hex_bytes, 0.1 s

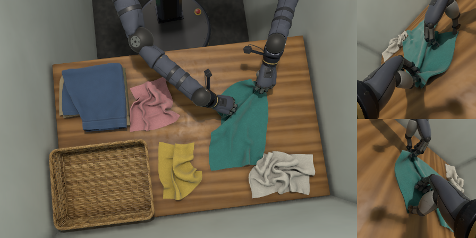R 198 1152 180, 3 100 0, 99 -3 -10, 55, tips 15 12 124, 21 82 125, 4 82 125, -13 82 122, -27 84 109. L 349 1135 260, -1 100 -8, 5 8 100, 0, tips 13 -48 120, 22 -59 126, 4 -59 126, -13 -52 121, -28 -54 110. Base. Camera 1169, 0 100 10, 100 0 0

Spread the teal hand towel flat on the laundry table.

8008008008008008009D280D8A57E68007A68008007CD800800800800800800800800800800800800800FFF800800800800800800800800800800800800800800800800800800
